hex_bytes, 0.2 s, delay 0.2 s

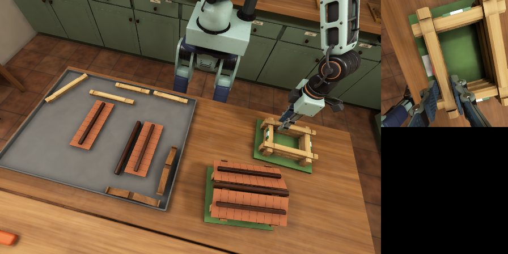R 398 590 367, 0 100 0, -25 0 -97, 26. Base. Camera 671, 7 87 49, 100 -8 0

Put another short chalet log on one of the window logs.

7B583A6FC800800800CFB800800800
